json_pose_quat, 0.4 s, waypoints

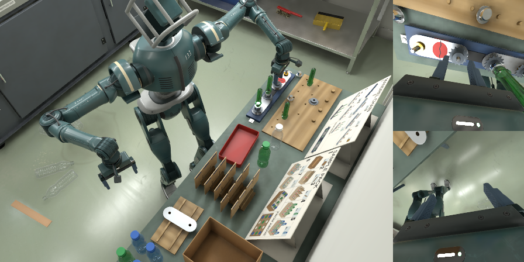R 356 -420 199, 0 0 -100, 0 -100 0, 110. L 232 515 82, 0 0 -100, 34 -94 0, 44. Base. Camera 1092 -471 1350, -52 29 -80, 55 83 -6
{"right": {"position": [0.356, -0.420, 0.199], "rotation": [0.001, -1.000, 0.000, 0.000], "gripper": 0.110}, "left": {"position": [0.232, 0.515, 0.082], "rotation": [0.002, -0.985, -0.175, 0.002], "gripper": 0.044}, "base": [0.000, 0.000, 0.000]}

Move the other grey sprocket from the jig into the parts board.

{"right": {"position": [0.356, -0.419, 0.199]}, "left": {"position": [0.233, 0.516, 0.058], "rotation": [0.001, -0.985, -0.175, 0.004]}}
